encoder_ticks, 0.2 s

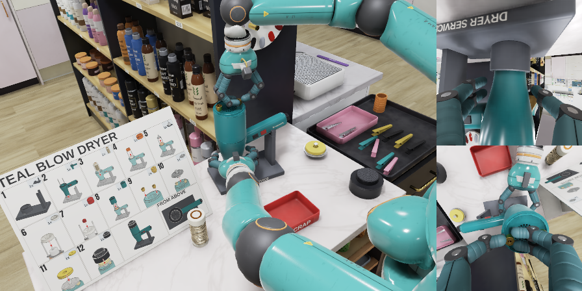R joints 97 68 -77 75 -79 93 166, 549 -331 247, 2 0 -100, 74 68 1, 8, tips 0 -13 130, 12 11 130, -12 13 131. L joints 90 -4 -101 42 -41 -9 51, 571 -312 85, 50 -80 -34, 85 53 1, 74, tips 0 46 145, 12 -45 146, -12 -46 147. Torso joints 479. Base. Camera 197 410 735, 40 -69 -60, -89 -45 -8
3152,2817,1177,2896,1144,3103,3933,8,0,-13,130,12,11,130,-12,13,131,3068,2002,900,2524,1576,1948,2629,74,0,46,145,12,-45,146,-12,-46,147,479,0,0,2048

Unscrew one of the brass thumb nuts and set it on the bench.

3150,2816,1178,2893,1143,3102,3903,5,0,-11,127,12,11,129,-12,10,129,3068,2002,901,2523,1576,1948,2629,74,0,46,145,12,-45,146,-12,-46,147,479,0,0,2048
